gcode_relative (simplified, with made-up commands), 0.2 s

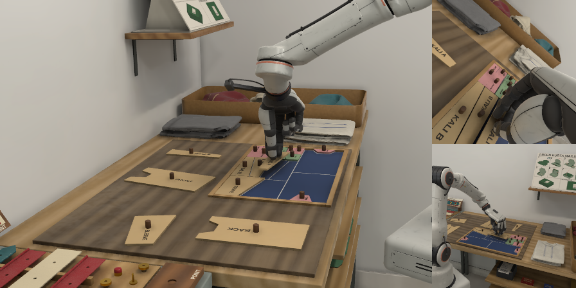R 558 74 59, 1 -2 -100, 49 -87 2, 2, tips 21 56 176, 34 80 178, 9 78 178, -14 58 89, -30 56 80. Base. Camera -323 1276 503, 65 -71 -27, -75 -66 -3

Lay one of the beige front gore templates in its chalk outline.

G91 G1 X-1.2 Y0.6 Z-9.0 A-0.5 B-0.2 C0.3 S0.0
